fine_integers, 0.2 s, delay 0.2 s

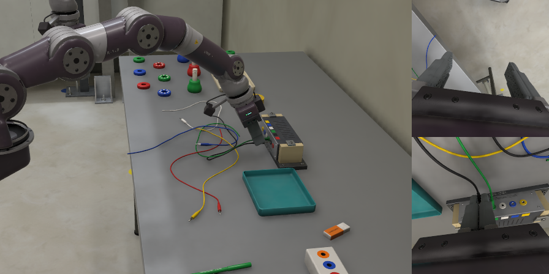R 622 -504 53, 28 -31 -91, 76 65 0, 6. L 411 -52 213, 0 0 -100, 0 100 0, 94. Camera -587 -1028 727, 77 44 -46, 51 -86 3
62216,-50441,5338,11415,24888,-2433,622,41104,-5215,21340,-1,-31395,-35,9400

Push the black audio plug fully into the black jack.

62823,-51167,5326,11388,24825,-2469,0,41084,-5209,21347,-1,-31406,-18,9400
